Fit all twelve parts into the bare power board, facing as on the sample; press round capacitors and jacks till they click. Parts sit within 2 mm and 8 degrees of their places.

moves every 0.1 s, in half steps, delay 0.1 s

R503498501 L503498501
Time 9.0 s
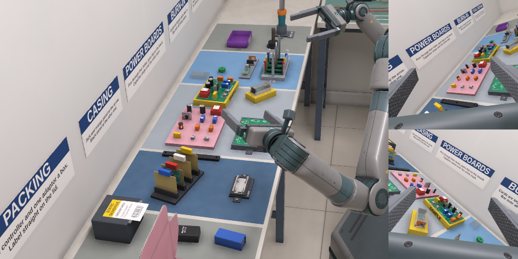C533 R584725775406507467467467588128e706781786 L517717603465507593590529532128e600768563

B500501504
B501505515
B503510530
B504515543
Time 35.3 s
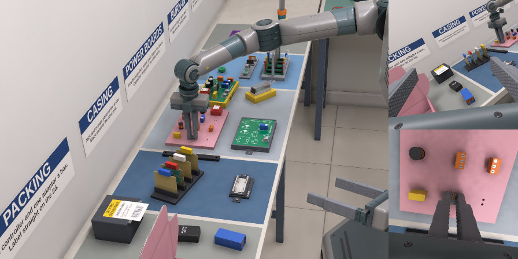C533 R474783676500600500597501474011e547706720 L555717510423507564563528572128e648769516

R503478501
R503456501500498500500
R504422500500494500500
R512402501499486498500
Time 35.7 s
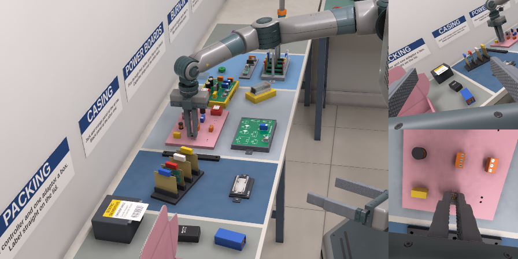C533 R474779676500600500597501475011e547705721 L555717510423507564563528572128e648769516

R527406501499474498500
R544424500499464498500
R558448498500458500500
R565462499500456500500
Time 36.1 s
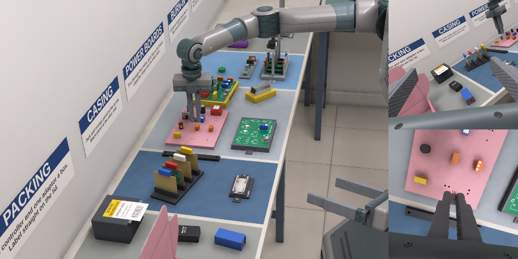C533 R479763675500600500600500492011e547696726 L556717510423507564563528572128e648769516

R571474497499456498500
R574480498499456498500
R575486497499456498500
R575490497499456498500
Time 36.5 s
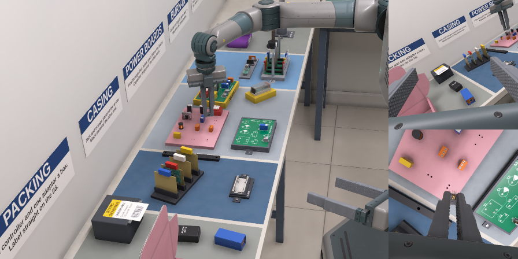C533 R492759675499600500598501519011e549694737 L555717510423507564563528572128e648769516

R575494497499456498500e513496538
R575496497499456498500e510494533
R575498497500454500500 Le498500501
R576500499499454498500
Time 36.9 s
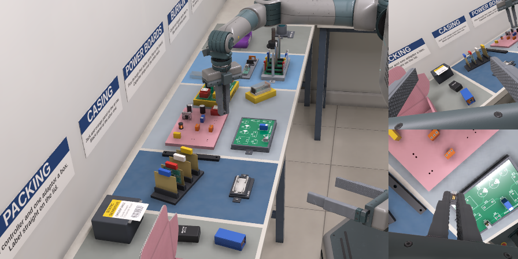C533 R507758674499600500587501549011e552693746 L556718510423507564563528572128e648769516

R575498497499456498500
R578502498499456498500
R577504496500456500500
R575506497500456500500
